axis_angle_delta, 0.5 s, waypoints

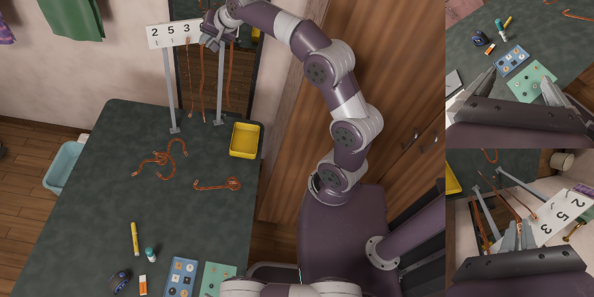R 476 -548 519, 45 -36 -81, 89 10 45, 12. L 351 95 132, 64 -43 -64, -73 -61 -32, 94. Camera 377 301 1181, 1 -56 -83, -100 -9 4

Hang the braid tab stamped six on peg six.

right position: 0.3 -0.9 -0.7; gripper: 0.0
left position: 0.0 0.0 0.0
